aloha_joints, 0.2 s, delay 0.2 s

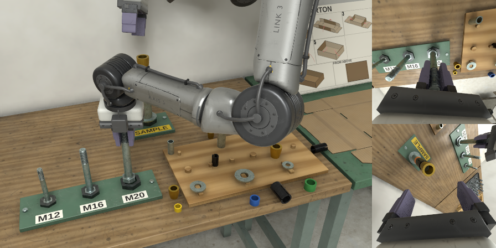R joints 31 10 -41 91 49 -94 31, 481 0 301, -8 41 -91, -25 87 41, 94. L joints -8 18 -6 103 24 -88 123, 359 284 150, 7 -12 -99, -91 -40 -1, 19. Torso joints 652. Base. Camera -68 915 672, 33 -77 -55, -92 -39 -1
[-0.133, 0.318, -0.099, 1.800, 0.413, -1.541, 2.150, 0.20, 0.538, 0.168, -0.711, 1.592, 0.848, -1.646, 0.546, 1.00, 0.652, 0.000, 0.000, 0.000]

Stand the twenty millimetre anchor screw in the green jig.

[-0.146, 0.286, -0.055, 1.820, 0.383, -1.562, 2.241, 0.11, 0.540, 0.168, -0.711, 1.591, 0.848, -1.646, 0.546, 1.00, 0.652, 0.000, 0.000, 0.000]
